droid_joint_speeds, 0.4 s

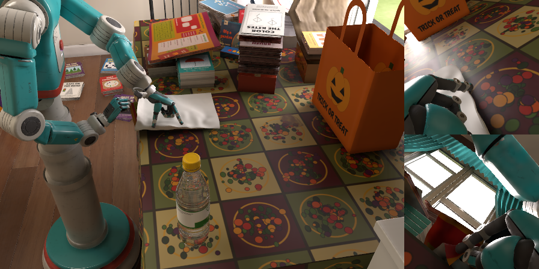R joints -11 20 -41 81 24 58 -14, 257 -35 801, 87 42 -26, 26 6 96, 0, tips 4 29 81, 12 30 81, 4 29 46, -6 27 40, -14 27 36. L joints 59 -13 -88 64 15 -56 103, 356 -188 826, 2 -47 -88, -100 -3 -1, 43, tips 9 7 81, 14 -68 82, 4 -23 48, -6 -23 42, -13 -23 39. Torso joints 348. Camera 326 -1000 1432, 12 77 -63, 99 -16 -1

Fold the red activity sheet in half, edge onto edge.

[-0.01, 0.01, 0.01, 0.03, 0.00, -0.02, -0.01, 0.87, 0.004, -0.013, -0.002, -0.002, 0.014, 0.000, 0.000, 0.000, 0.008, 0.000, 0.000, 0.003, 0.000, -0.001, 0.004, -0.07, 0.08, -0.03, 0.35, -0.14, -0.54, 0.20, 0.32, 0.001, -0.005, -0.001, 0.000, 0.000, 0.000, 0.000, 0.000, 0.000, 0.000, 0.000, 0.000, 0.000, 0.000, 0.000, 0.000]
